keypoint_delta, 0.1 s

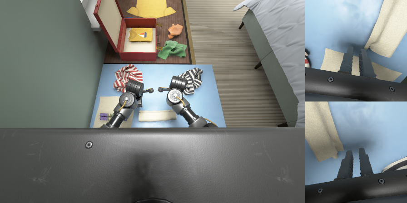R 128 750 338, 0 100 1, -10 -1 99, 14. L -87 750 316, 0 100 0, 10 0 -100, 14. Base. Head 0 66. Camera 1617, 0 91 41, 100 0 0

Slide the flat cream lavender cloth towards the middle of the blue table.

R496499491501500487499500513 L490501494501500488499500512 B500500500
